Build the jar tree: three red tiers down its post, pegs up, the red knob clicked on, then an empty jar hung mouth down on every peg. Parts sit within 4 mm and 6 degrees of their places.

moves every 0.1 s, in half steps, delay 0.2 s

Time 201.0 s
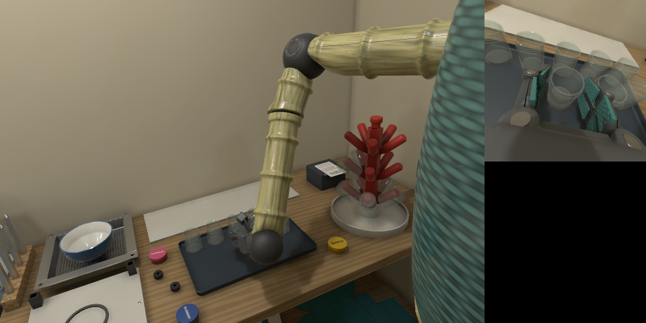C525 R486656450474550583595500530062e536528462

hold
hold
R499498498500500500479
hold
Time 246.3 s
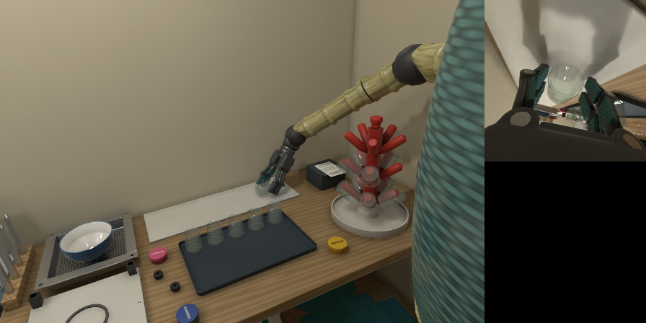C525 R510658530445577467552500414066e621545490

R490500494514500475500e462454504
R488500493517500472500
R490500493519500470500
R490500493518500468500
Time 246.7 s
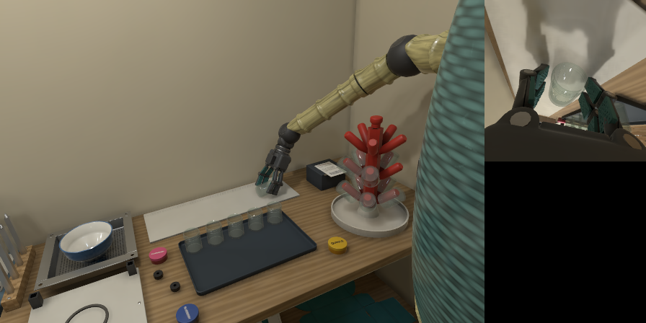C525 R509659529457586474552500414066e615538491

R490500494520500467500
R490502494520500467500
R490500493519500466500
R490502494519500466500
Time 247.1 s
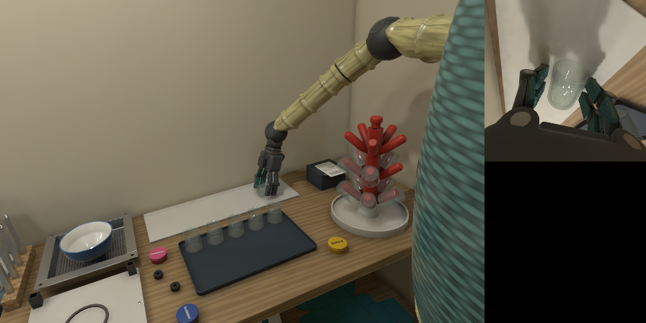C525 R507659528475596485552500414066e600525490

R490502494520500467500e402466469
R492502494519500470500
R493500496515500473500
R493500496511500480500
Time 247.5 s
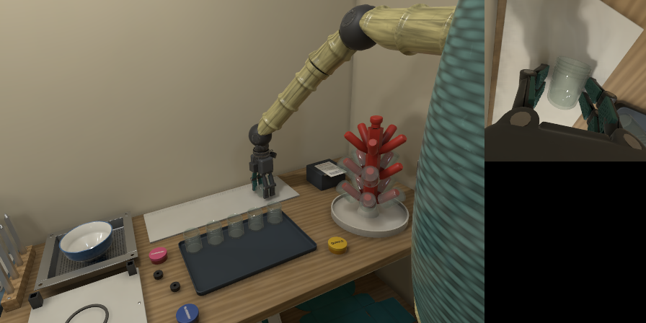C525 R505660527501600501552500414066e579516485

R497502497508500485500
R499500498
hold
hold
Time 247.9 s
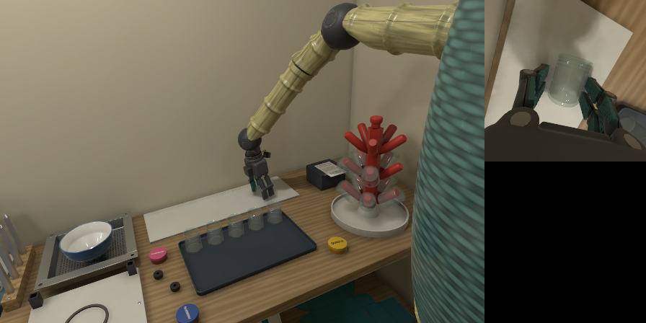C525 R504660526515598509552500414066e565514480

R499500498500500500475
hold
hold
hold
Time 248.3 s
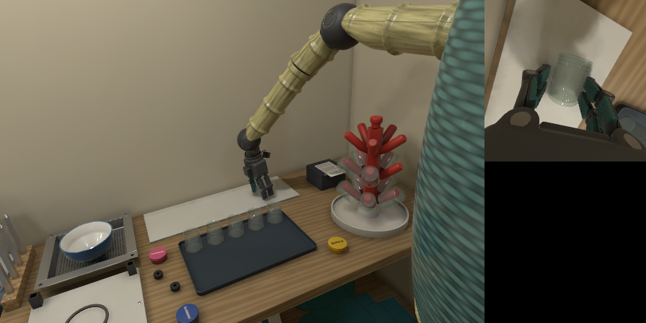C525 R503660526515598509552500414053e564514479

hold
hold
R500486500
R499470498
R499454496498496492500
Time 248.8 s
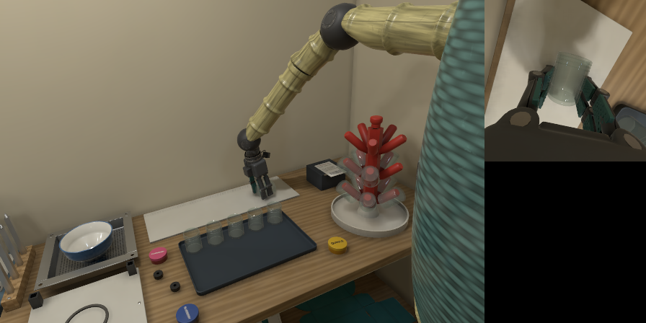C525 R504660526515598509552500414051e564514479

R500446492496490485500
R495446481494484477500
R493452467492482471500
R491458453491480467500e451490474
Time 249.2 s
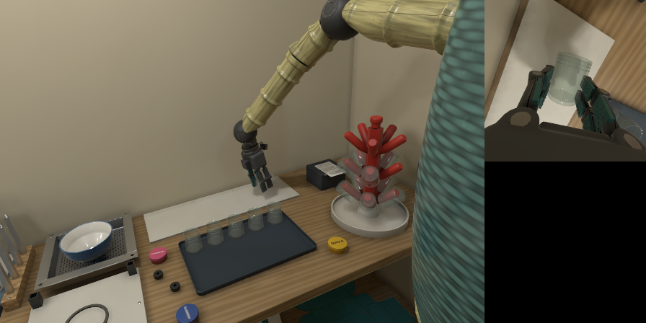C525 R504650525521597508556495417051e564508478

R491460444491480467500e453488472
R492460436491480467500e450486468
R495462429491478467500e449482465
R499464423491480467500e448482463
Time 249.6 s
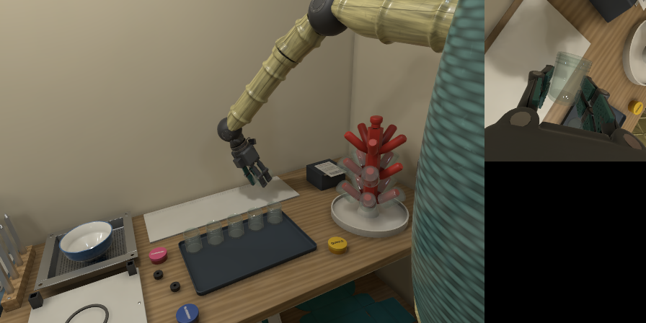C525 R502641514542590506564475427051e555504473

R504466418491480467500e450482462
R508466417491480467500e454484463
R513466413491480467500e456482462
R520468409489480468500e456484462
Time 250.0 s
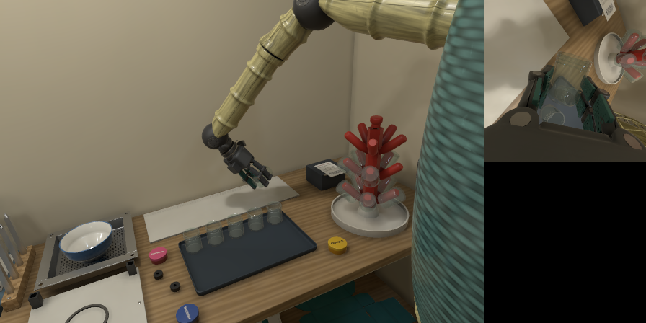C525 R502634500559580509566458438051e544499466

R527468410488480466500e460482461
R535470409491482467500e463484463
R541470410491482467500e467482464
R551472413489480468500e468486465
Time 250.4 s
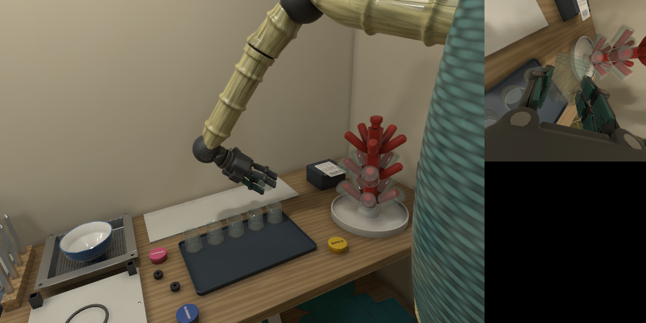C525 R507626478576563515562436454051e536494457

R555472416489480468500e472486468
R562472418491482467500e472488468
R568474423491482467500e475490470
R574476430491482467500e475496472
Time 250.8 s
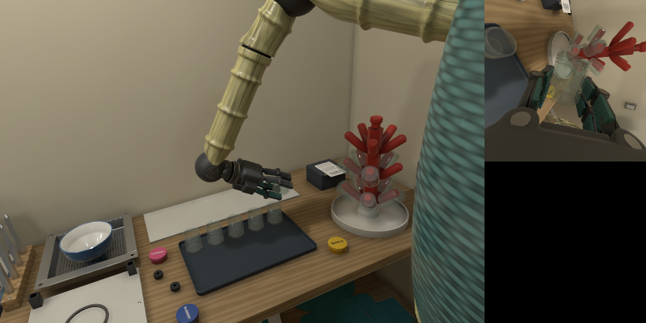C525 R518620459586545523551420468051e529490450

R581476434490482465500e478498475
R585476441489480468500e482502480
R589476448489480468500
R593478455491482467500
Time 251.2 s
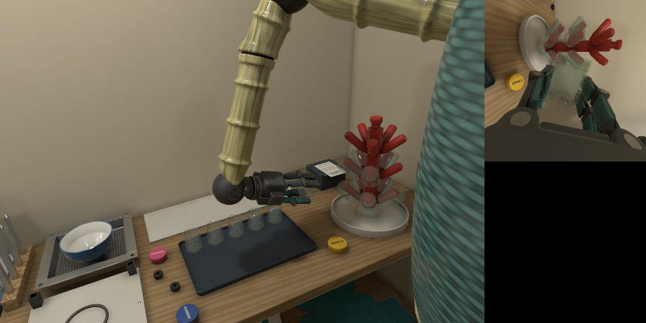C525 R535614445590526534533408480051e524488444

R597480462491482467500e484518488
R598480471489482468500e488524493
R598482479489482468500e486530494
R599484489489480470500e486536496
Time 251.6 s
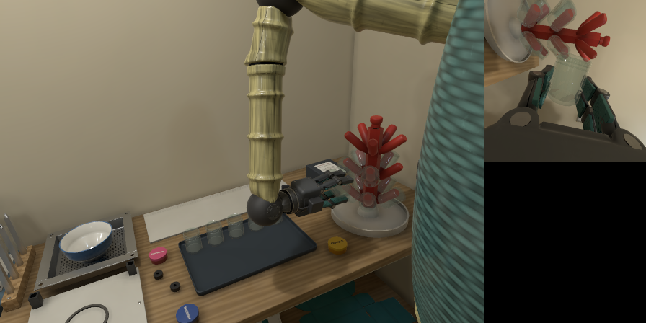C525 R556610436588507546513401491051e520490440

R598484495489480470500
R597484504491482469500
R593486512491482469500e490554503
R588488519489480468500e494560508
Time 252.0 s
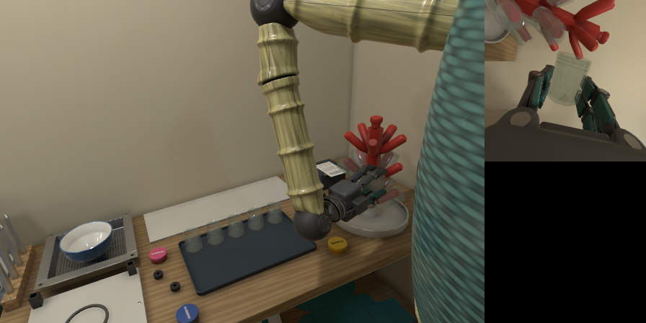C525 R578606434580491559490401499051e517497439

R584490524487480468500e492564502
R577490530489480470500e495564505
R571490532489480470500e500570506
R565494538489480470500e499572504
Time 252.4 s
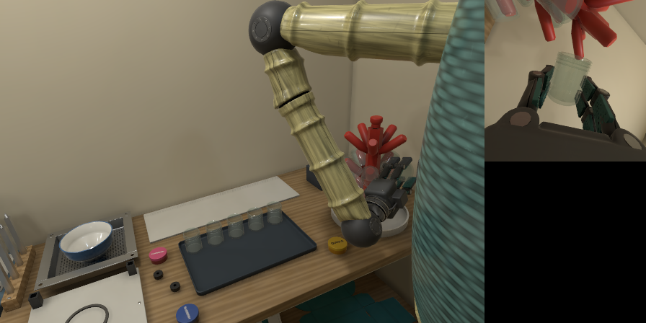C525 R597604439567479571466406504051e515509439

R557496542488480470500e501568502
R549496540488480470500e505568503
R542498540489480470500e504570501
R534500538489480470500e503568497
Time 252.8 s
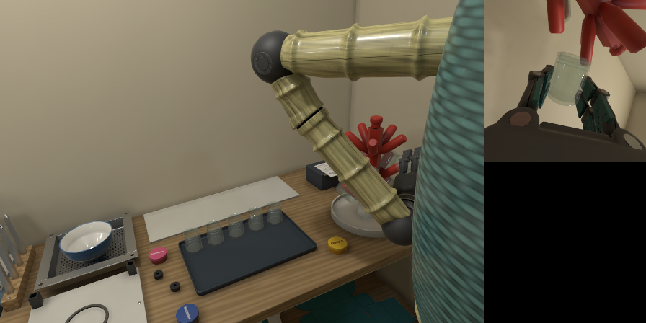C525 R609602447551472581447415504051e516524440

R524500535488480470500
R516502529488480472500
R508502523491482475500
R502502514493488481500
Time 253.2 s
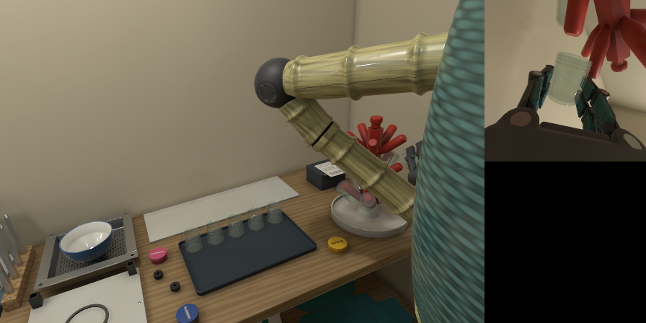C525 R617602457529470591427432501051e516539440

R500502506495492489500
R499500502498496494500
hold
hold
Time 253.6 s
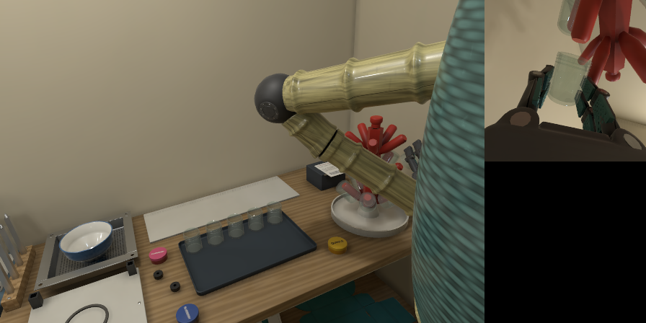C525 R618603459518471594419441497051e516547437

R495508504e504498505
R489516511498500501500
R479528520498500499500
R472536526
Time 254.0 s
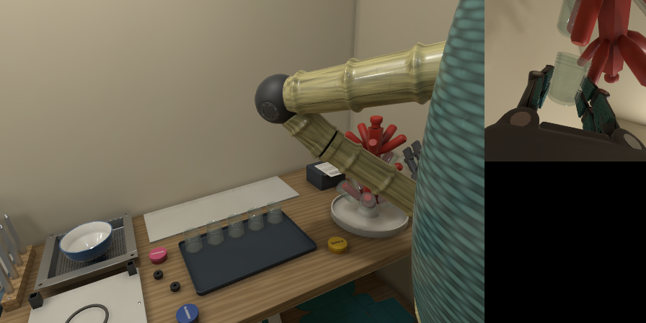C525 R617604460517471594419441497051e516547437

R470540527e496500495
R473540524e502502501
R480536518
R487530512
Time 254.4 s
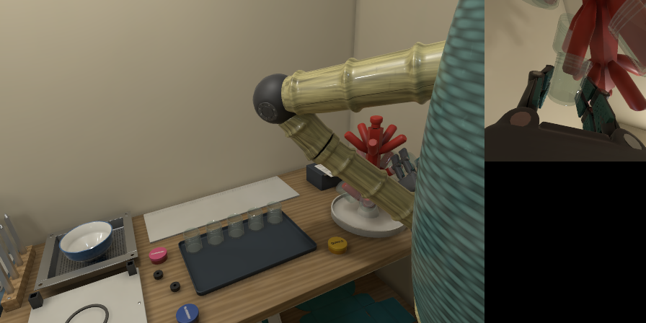C525 R611612466517472594419442497051e515547436

R491520507
R495512504
hold
hold
